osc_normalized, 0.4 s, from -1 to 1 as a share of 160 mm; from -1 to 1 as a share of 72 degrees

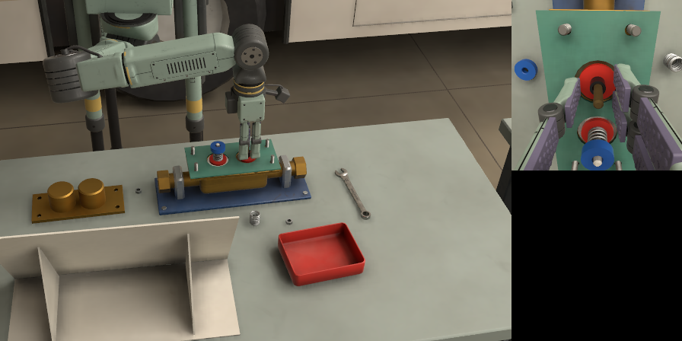R 546 279 123, 0 0 -100, 98 18 0, 30. Base. Camera 1814 242 1130, -76 3 -65, 2 100 3

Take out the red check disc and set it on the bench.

[-0.002, 0.001, -0.043, 0.000, 0.000, 0.000, 0.50, 0.000, 0.000, 0.000]
